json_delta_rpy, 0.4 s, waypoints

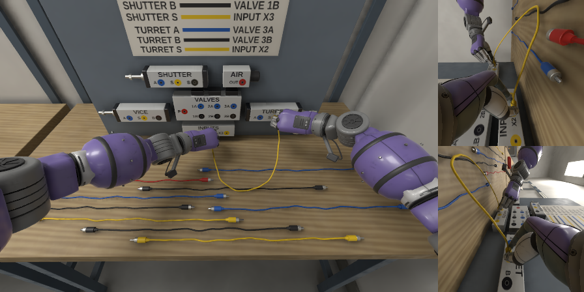R 683 -194 121, 83 14 -54, -3 98 20, 1, tips 15 35 125, 16 59 126, 7 45 64, -10 42 57. L 681 28 52, 82 -12 -56, 1 98 -20, 1, tips 17 -35 124, 16 -58 126, 7 -45 64, -10 -43 56. Base. Head 0 45. Camera 164 0 527, 71 0 -70, 0 -100 0

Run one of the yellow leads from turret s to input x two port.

{"right": {"position": {"x": 6.5, "y": -1.7, "z": -0.4}, "rotation": {"roll": 0.0, "pitch": 0.0, "yaw": -0.1}, "grip": 0.00, "thumb": {"thumb_x": 1.9, "thumb_y": 19.5, "thumb_z": -8.2}, "index": {"index_x": 3.9, "index_y": -19.3, "index_z": -8.1}, "middle": {"middle_x": -0.1, "middle_y": 0.1, "middle_z": -0.5}, "ring": {"ring_x": 0.0, "ring_y": 1.0, "ring_z": -1.0}}, "left": {"position": {"x": 6.7, "y": 2.6, "z": -0.4}, "rotation": {"roll": 0.1, "pitch": 0.0, "yaw": 0.1}, "grip": 0.00, "thumb": {"thumb_x": 1.0, "thumb_y": -30.0, "thumb_z": -14.0}, "index": {"index_x": 6.0, "index_y": 31.0, "index_z": -16.0}, "middle": {"middle_x": 0.0, "middle_y": 0.0, "middle_z": -1.0}, "ring": {"ring_x": 0.0, "ring_y": 0.0, "ring_z": -0.3}}, "base": {"forward": -0.1, "left": 0.0, "turn_left": 0.0}}
